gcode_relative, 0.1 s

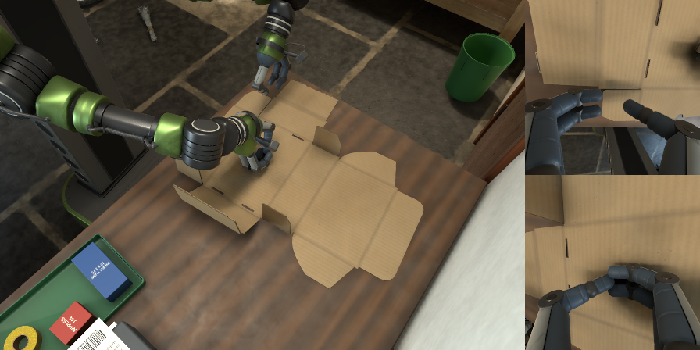R 547 57 8, 26 36 -90, 10 -93 -34, 0, tips 0 -7 128, 12 3 130, -12 1 125. L 462 207 40, 8 -19 -98, -1 -98 19, 26, tips 0 22 130, 12 -21 131, -12 -21 131. Base. Camera 799 -376 745, -27 44 -86, 85 53 1

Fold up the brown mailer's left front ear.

T2 G91 G1 X-3.4 Y0.8 Z-4.5 A0.1 B-0.1 C0.1 S26.3
